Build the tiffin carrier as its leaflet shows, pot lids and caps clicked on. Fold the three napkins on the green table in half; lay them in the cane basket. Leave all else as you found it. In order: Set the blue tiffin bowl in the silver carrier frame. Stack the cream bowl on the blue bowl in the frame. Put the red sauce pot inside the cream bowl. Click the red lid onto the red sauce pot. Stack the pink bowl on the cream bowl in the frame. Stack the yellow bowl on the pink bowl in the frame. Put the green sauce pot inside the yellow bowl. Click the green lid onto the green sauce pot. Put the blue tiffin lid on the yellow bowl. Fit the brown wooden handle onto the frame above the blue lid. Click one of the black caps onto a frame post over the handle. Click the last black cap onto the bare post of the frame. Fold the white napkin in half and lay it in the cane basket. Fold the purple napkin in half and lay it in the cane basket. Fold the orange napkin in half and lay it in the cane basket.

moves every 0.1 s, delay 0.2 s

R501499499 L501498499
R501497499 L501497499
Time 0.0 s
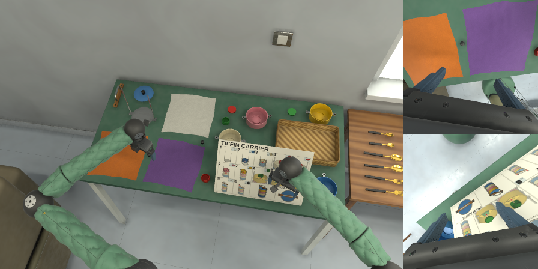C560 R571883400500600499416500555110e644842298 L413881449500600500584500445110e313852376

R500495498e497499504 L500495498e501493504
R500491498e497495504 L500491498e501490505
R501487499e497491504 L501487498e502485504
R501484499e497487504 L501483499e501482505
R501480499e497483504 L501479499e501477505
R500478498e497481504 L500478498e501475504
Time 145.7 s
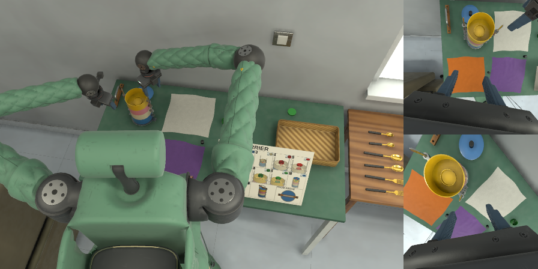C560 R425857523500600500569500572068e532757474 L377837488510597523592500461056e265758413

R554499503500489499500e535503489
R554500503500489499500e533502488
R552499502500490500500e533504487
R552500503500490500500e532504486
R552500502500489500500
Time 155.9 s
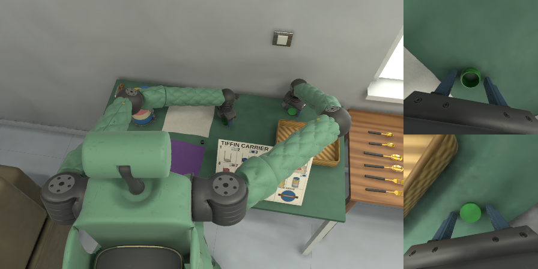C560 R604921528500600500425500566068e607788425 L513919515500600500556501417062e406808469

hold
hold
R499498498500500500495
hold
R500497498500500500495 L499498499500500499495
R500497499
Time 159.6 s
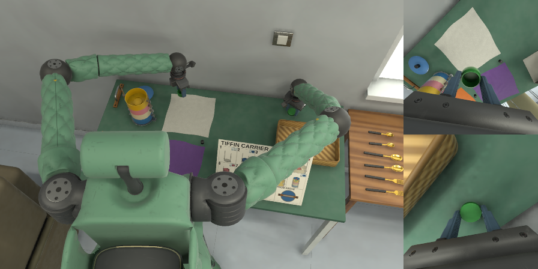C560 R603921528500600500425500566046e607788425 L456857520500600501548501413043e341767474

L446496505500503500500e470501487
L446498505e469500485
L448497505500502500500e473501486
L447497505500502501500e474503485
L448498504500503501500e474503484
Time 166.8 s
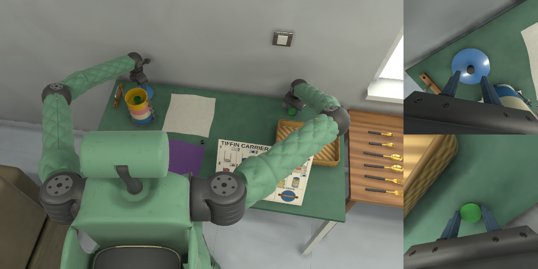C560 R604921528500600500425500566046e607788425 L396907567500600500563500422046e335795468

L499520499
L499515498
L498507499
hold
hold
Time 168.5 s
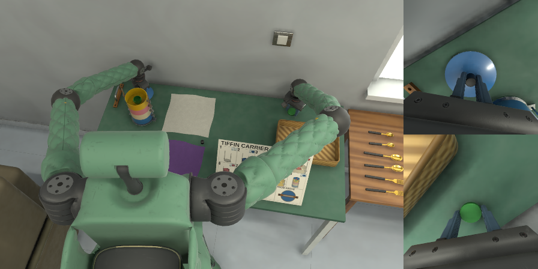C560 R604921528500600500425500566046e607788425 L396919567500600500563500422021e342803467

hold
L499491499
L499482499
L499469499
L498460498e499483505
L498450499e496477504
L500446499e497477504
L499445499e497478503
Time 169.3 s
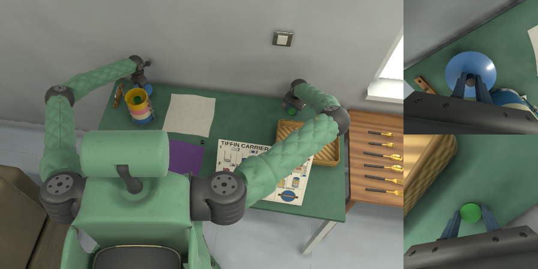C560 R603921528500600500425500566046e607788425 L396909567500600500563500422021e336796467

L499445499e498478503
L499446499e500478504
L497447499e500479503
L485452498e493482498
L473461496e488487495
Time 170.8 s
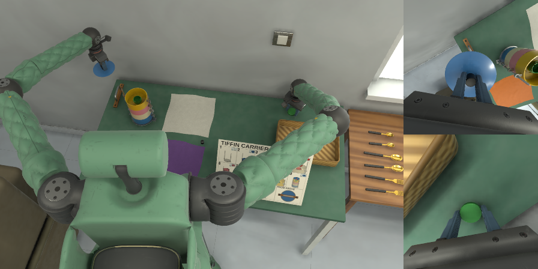C560 R604921528500600500425500566046e607788425 L353859564500600500563500422021e299768452

L489498498
hold
L499498499
hold
hold
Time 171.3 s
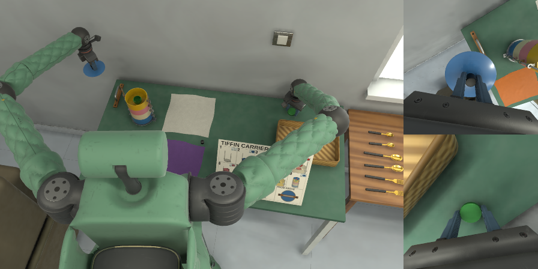C560 R604921528500600500425500566046e606788425 L342858563500600500563500422021e295768449

hold
R499489499
R499480499
R500469499
R499462498
R495455498
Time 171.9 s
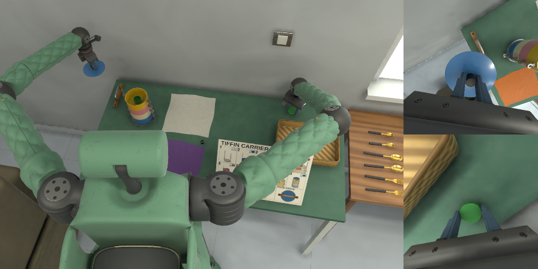C560 R603917528500600500425500566046e608786424 L342858563500600500563500422021e295768449

R488451499499501500500
R472461499499502500500
R457473499500503500500
R449480499500504500500
R449481500500504500500e486493520
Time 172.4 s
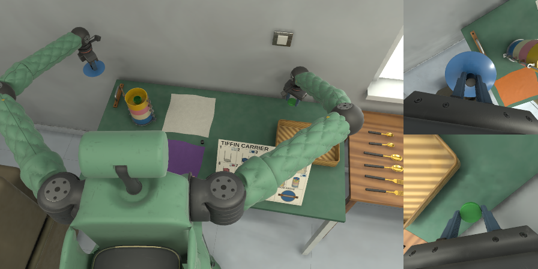C560 R598896528500600500426500567046e614775419 L342857563500600500563500422021e295768449

R450481499500504500500
R450479499500504500500
R449479498500504500500
R450480498499503500500
R449480499499503501500e479495525
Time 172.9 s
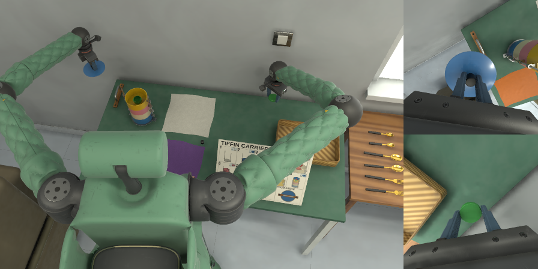C560 R571887529500600500431500572046e611769423 L343858564500600500563500422021e295768449

R450481500500504501500e479494524
R449481499500504500500e477496526
R449481498500504500500e476497526
R450480499500504500500
R450479499500503500500
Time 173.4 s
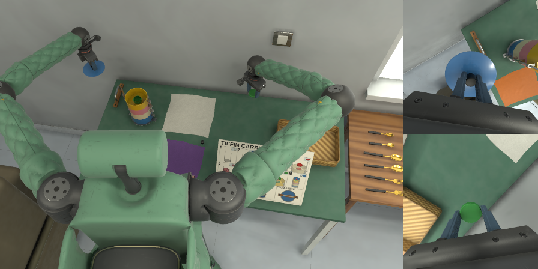C560 R544877529500600500436500577046e604764432 L342858563500600500563500422021e295768449

R451481498500503500500
R451481499500504500500e471496526
R449480499500504501500e469496527
R449480498500504501500e467496527
R451481498500504500500 Le511507509
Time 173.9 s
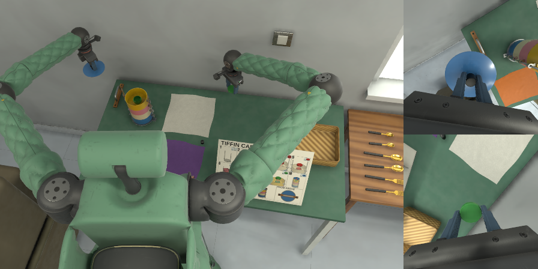C560 R518867530500600500442501581046e595759442 L342858563500600500563500422021e295768449

R450481499500504500500
R450479499500503500500
R450484498500503500500
R450489498500504501500
R449494497500504501500
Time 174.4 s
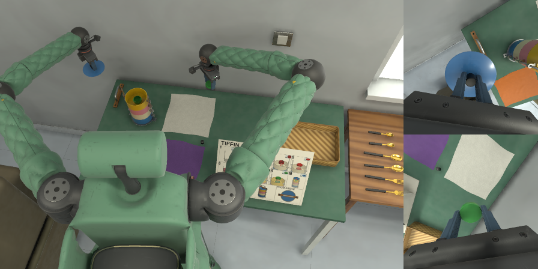C560 R490858530500600499447501585046e581754453 L342858563500600500563500422021e295768449

R450498496501504500500e456505524
R448499496501504500500
R447498496500503501500
R449499496500503501500
R449498497500504500500
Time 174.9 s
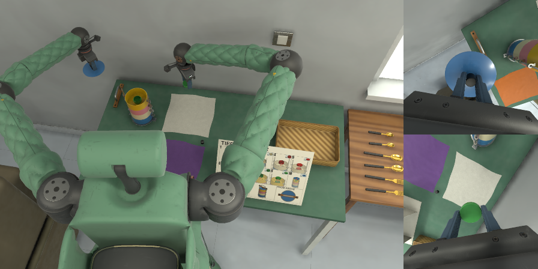C560 R462855530500600500454500589046e562754464 L342858563500600500563500422021e295767449

R449498496500504500500e450509517
R448498496501504500500e447508516
R447498496501503500500e446508514
R448498496500503501500
R448498496500504501500
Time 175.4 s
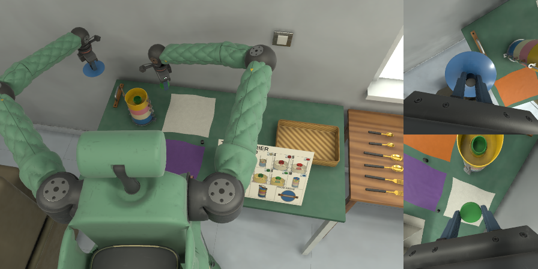C560 R434855529500600499460501592046e540755472 L342858563500600500563500422021e295767449

R449498496501504500500
R450500496501503500500
R457505496500503501500
R467511497500503501500
R484514499
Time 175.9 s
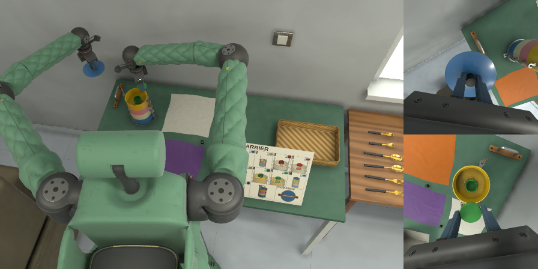C560 R406855528500600500466500594046e516758477 L342858563500600500563500422021e295767449

R496515498
R503509499
hold
hold
hold
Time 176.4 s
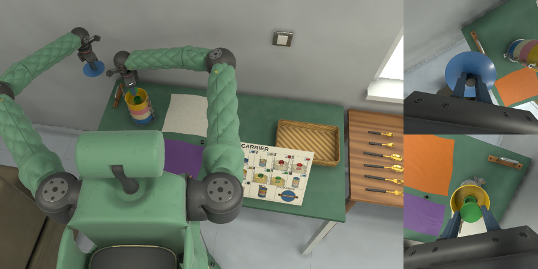C560 R396862528500600500468500595046e507764477 L342858563500600500563500422021e295767449

hold
hold
hold
hold
R502498498
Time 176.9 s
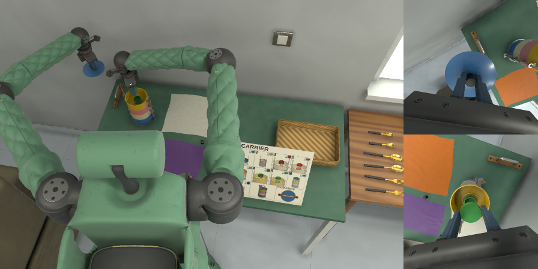C560 R396862528500600500468500595046e507764478 L342858563500600500563500422021e295767449

R503498498
R503499498
hold
hold
R501498499
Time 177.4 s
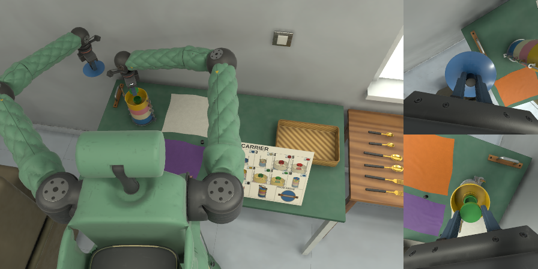C560 R397862528500600500468500595046e507764477 L342858563500600500563500422021e295767449

hold
R502503499
R503508499
R503515498
R502519498e485518500
R501521498
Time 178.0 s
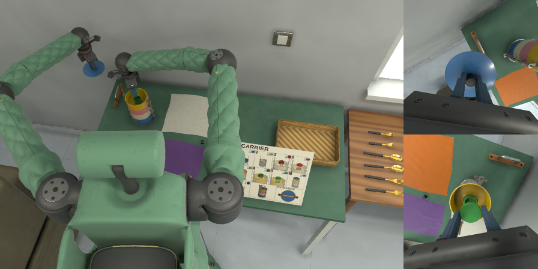C560 R398865528500600500468500595046e507765477 L342858563500600500563500422021e295767449

R501519499
R501517499
R501511499
R501505498
hold
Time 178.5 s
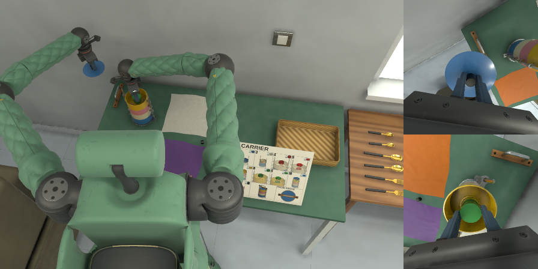C560 R398876528500600500468500595046e505771477 L342858563500600500563500422021e295767449

hold
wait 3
R500498499
hold
hold
hold
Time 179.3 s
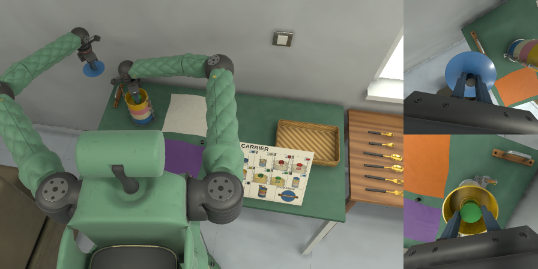C560 R398877527500600500468500595046e505772477 L342858563500600500563500422021e295767449

R501498499500500500490
R502499499
R502501499
R502502499
R501502498
R501501498
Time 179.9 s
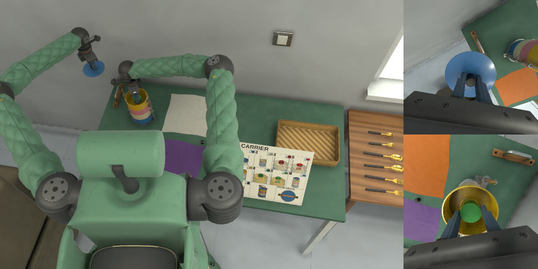C560 R398878528500600499468500595046e505772477 L342858563500600500563500422021e295767449

R501501499
R501500499
hold
hold
R501500499
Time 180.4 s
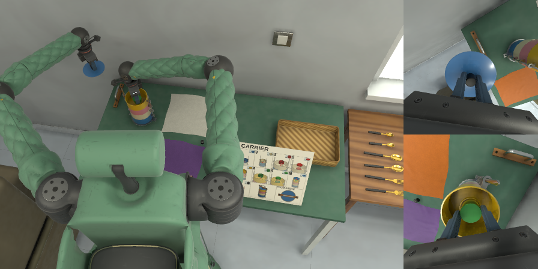C560 R398879527500600499468500595046e504773477 L342858563500600500563500422021e295767449

R501501499
R501502499
R501502499
hold
hold
R501503498
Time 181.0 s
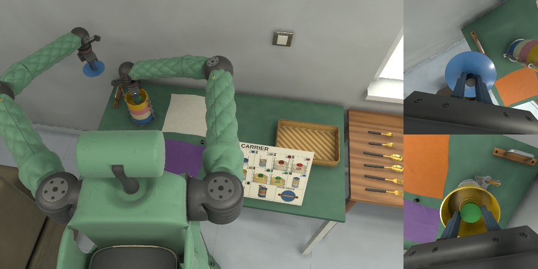C560 R398880528500600500468500595046e504773477 L342858563500600500563500422021e295767449

R501504498
R501505498
R501506498
hold
hold
R501504499
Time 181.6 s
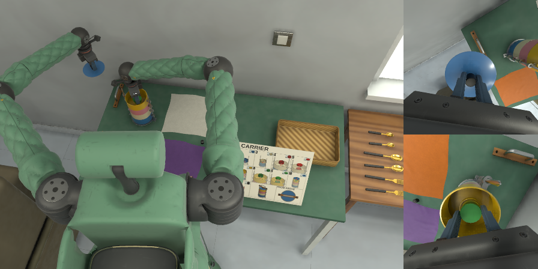C560 R398880527500600500468500595046e504774477 L342858563500600500563500422021e295767449

hold
R501502498
R502500498
R501499498
R501497498
R501496498
R502495498
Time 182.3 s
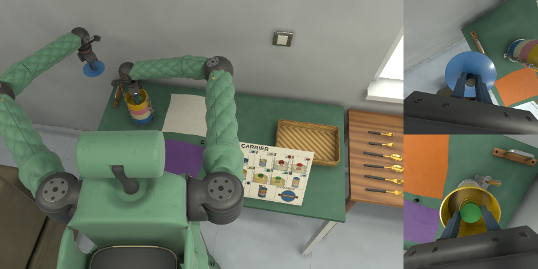C560 R398880528500600500468500595046e504774477 L342858564500600500563500422021e295767449

hold
hold
hold
hold
R500500499
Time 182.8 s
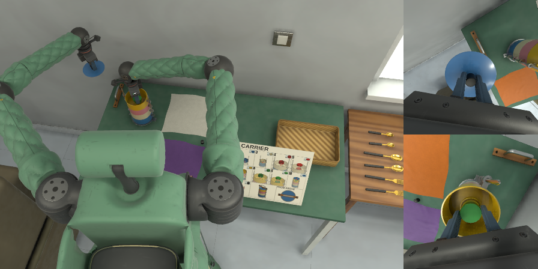C560 R398879527500600500468500595046e505773477 L342858563500600500563500422021e295767449

hold
R501500499
R501500499
hold
hold
R501499499500500500511
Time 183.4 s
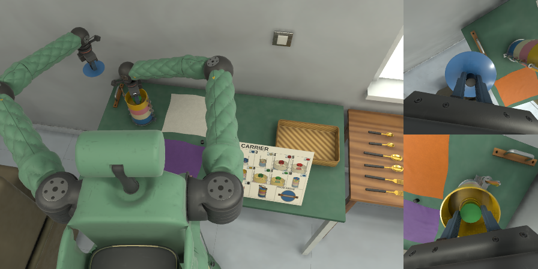C560 R398880527500600499468500595046e504774477 L342858563500600500563500422021e295767449

hold
hold
hold
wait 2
R501490498 L504497496500499500500
R501481499 L508497494500498500500
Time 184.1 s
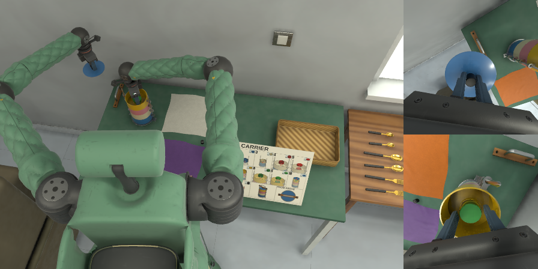C560 R397880528500600499468501595057e504774477 L342858563500600500563500422021e295767449

R501470499 L513496492500497500500
R500461499 L517496490500496500500
R500452499 L520497487500494500500
R504450498500501500500 L522497485500494500500
R519463490500505500500e514481500 L523497485500494500500e509504508
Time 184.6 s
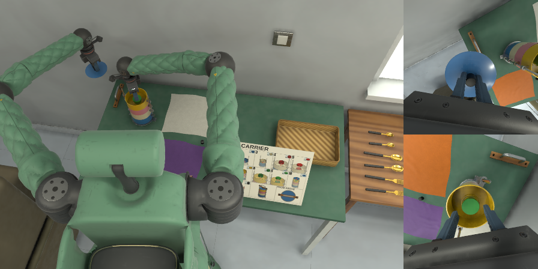C560 R397869528500600500468500595057e506767477 L347857561500600500566500425021e295767448

R536481482500510500500 L523498485500494500500e510502509
R547495477500513500500 L524498485500494500500
R550503476500514500500 L525496485500493500500
R548505476500514500500 L523497485500493500500
R549506475499514500500 L522499485500494500500
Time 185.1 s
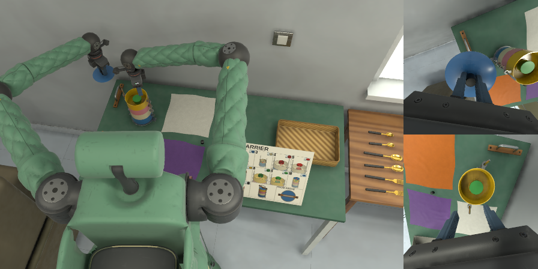C560 R410854521500600500480500598057e522755476 L358857553500600500574500433021e294765448

R547506474499514500500e538500491 L521499485500494500500
R548506475500514500500 L522498485500494500500
R549505475500514500500 L523497485500494500500
R548507475499514500500 L523498485500494500500
R546515476499514500500 L523497485500493500500e511503509
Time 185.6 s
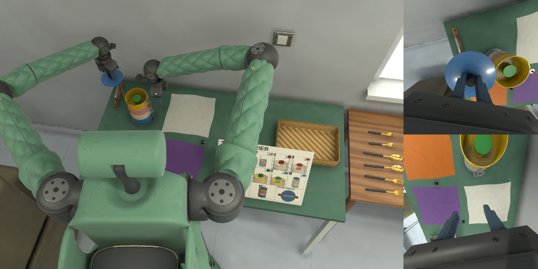C560 R435858508499600501507500600057e546752470 L370857545500600500582500443021e294765448

R541524479500512499500 L522498485500493500500e511502509
R536534481500511499500 L523498485500493499500e511502509
R530540483499510500500 L521499485499494499500
R529543484499510500500 L522498485499494500500
R529542485500510500500e513526493 L523499485500494500500
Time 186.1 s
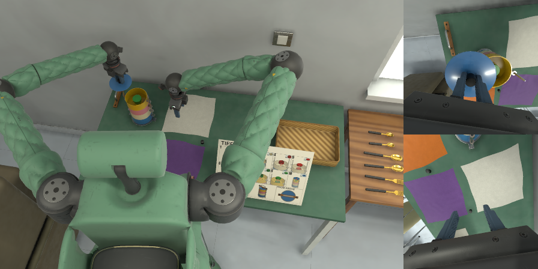C560 R457868496500600500530500595057e565755462 L381857538500600501588500453021e296764450

R530541484500510500500e513526492 L523502485500494500500
R530541483500509500500e514526491 L521505486500494500500
R528537485501509500500e512526491 L519507488500494500500
R523532488501508500500e508524493 L514510491500496500500
R517523491500506500500e506516495 L509508494500497500500
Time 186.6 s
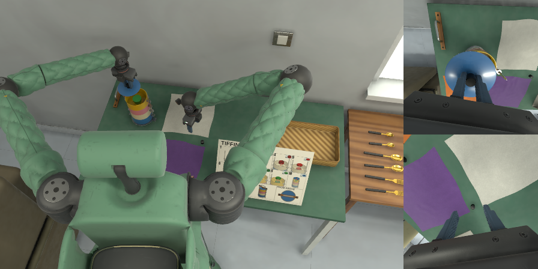C560 R473892488500600499547501588057e575768456 L393858530500600500593500464021e299765452

R512516493500504500500 L506507495
R505507496
hold
L500498499
hold
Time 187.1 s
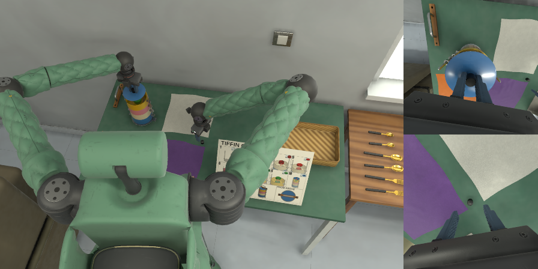C560 R481904484500600500555500583057e580775453 L397863528500600500595500468021e301767453

hold
hold
R500499499 L501498499
R500500499
L501498499
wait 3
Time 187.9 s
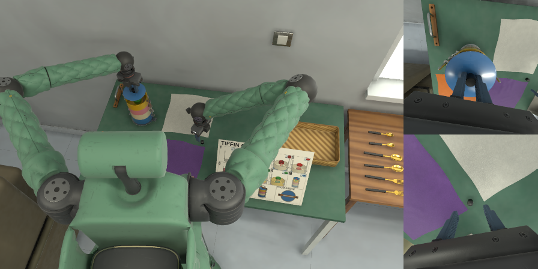C560 R481904484500600500555500583057e580775453 L398863528500600500595500468021e302768454

R500501499500500500479 L500500498
R500505499 L500503498
R500510498 L500506499
R501513498 L500507499
R501514498 L500508499
R500514498 L500508499
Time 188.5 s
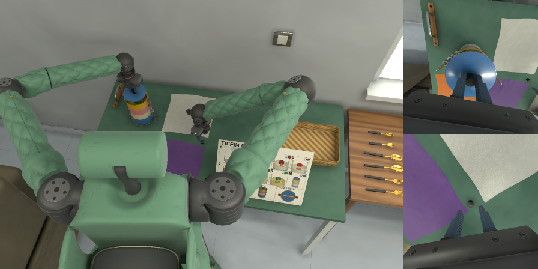C560 R481907484500600500555500583036e579777453 L398865528500600500595500468021e302769454

R500514498 L500508499e510506507
R500513499 L501508499
R500513499e489510505 L501508499
R500514498 L500508498
R500511498 L500506498
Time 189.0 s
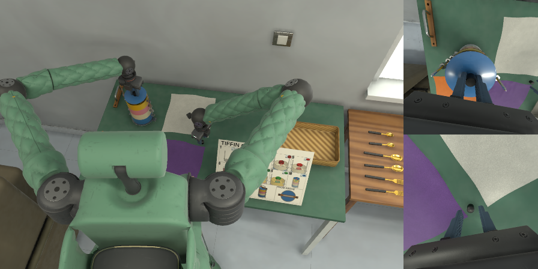C560 R481915484500600500555500583036e577783453 L398871528500600500595500468021e303770454

R501508499 L501504498
L501501499
hold
R500499498
hold
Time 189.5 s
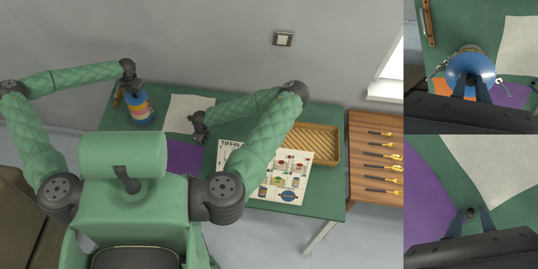C560 R481920484500600500555500583036e575786454 L398874528500600500595500468021e303772455

hold
hold
R500499499500500500465
L500499499
R501498499
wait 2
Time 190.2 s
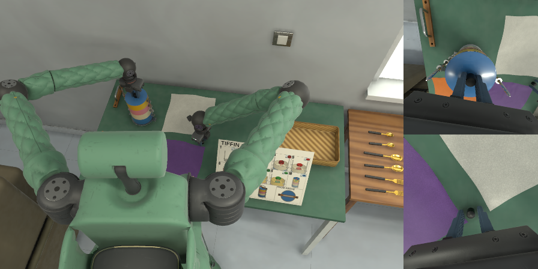C560 R481920484500600500555500583019e575786454 L398874528500600500595500468021e303772455

hold
hold
hold
L500500498
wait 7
L501500499500499500525
hold
hold
L500500498
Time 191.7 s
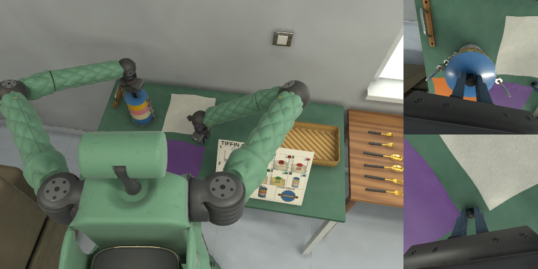C560 R481920484500600500555500583017e575786454 L398874528500600500595500469033e304772455

hold
hold
R500494499 L500492498
R500487499 L500483498
R500479499 L500471499
R500473499 L498465501e503487503
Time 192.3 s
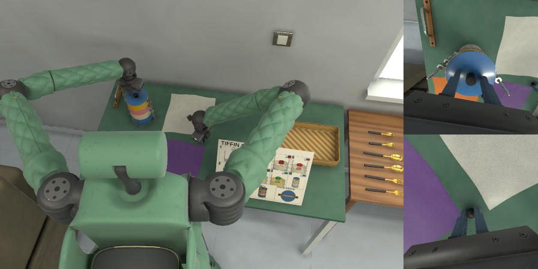C560 R481919484500600500555500583017e576785454 L398872528500600500595500469046e303772455

R499467500 L486469512500498500500
R497464501 L473480525500496500500
R492465504e496484505 L465493531500495500500
R487466508500501500500e491484508 L463499535500495500500e506505504
R484468510500502500500e488485509 L462502535500495500500e509506507
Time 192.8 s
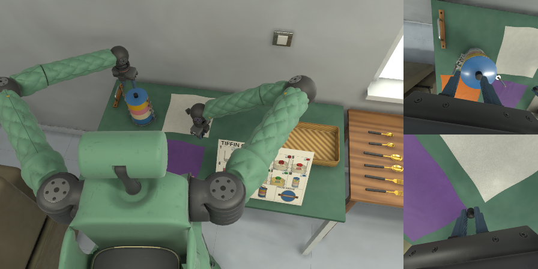C560 R480903484500600500555500583017e579777453 L390859535500600500596500473046e300766453

R484468510500502500500 L462500535501495501500e510507507
R483468510500502500500 L463501533501495501500e513509510
R484468510 L465503532501495500500e515512511
R485468509500501500500 L470513528501496500500e519519514
R484467510500502500500 L477526522500496500500e523522515
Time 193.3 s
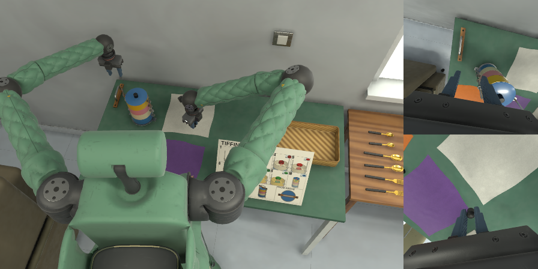C560 R471887490500600500558500582017e575767456 L370861555500600500598500482046e301767453

R484469510 L487540512
R484469511500502500500 L494547506501499501500
R484468510 L497550502
R484469509500502500500 L497549502e527533513
R485470508 L498545501e528531513
